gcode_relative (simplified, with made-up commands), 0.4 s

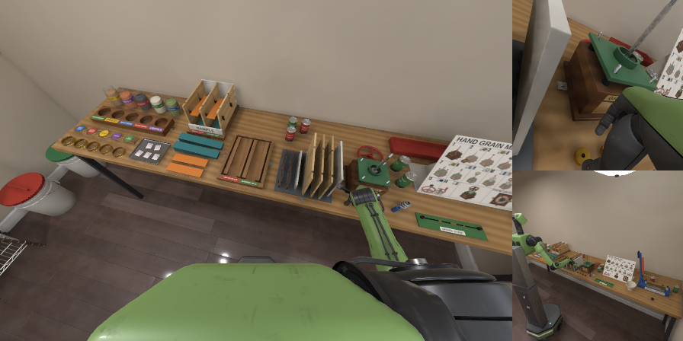R 428 -443 56, 0 0 -100, 62 -78 0, 23, tips 15 20 124, 15 73 126, 6 43 74, -10 40 66. Base. Head 0 58. Camera 119 0 803, 53 0 -85, 0 -100 0

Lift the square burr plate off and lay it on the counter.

G91 G1 X-8.2 Y39.3 Z57.2 A5.1 B-9.5 C-5.0 S50.3
M100 (thumb) -0.1 -14.4 0.1
M100 (index) 0.1 13.9 0.0
